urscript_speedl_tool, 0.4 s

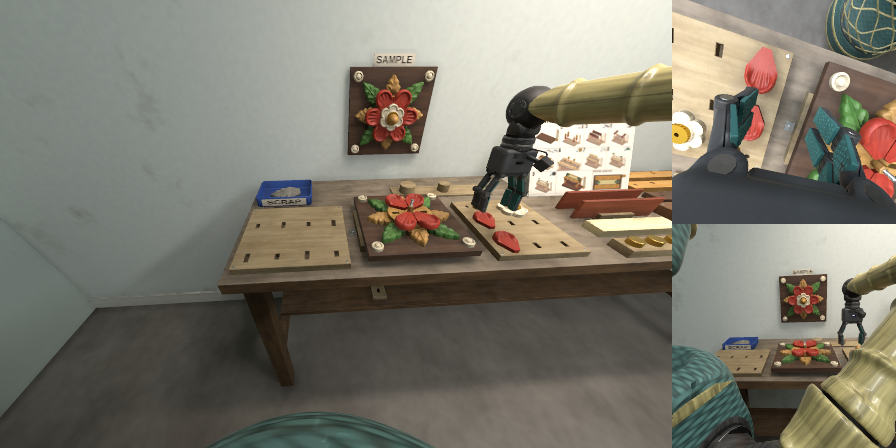R 433 323 522, 1 99 -13, -100 0 -6, 74. Camera 406, 0 60 80, 100 0 0

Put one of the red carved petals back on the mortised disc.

speedl(in_tool([0.018, -0.114, 0.101, 0.00, -0.25, 0.00]), a=5)
rq_move(87)
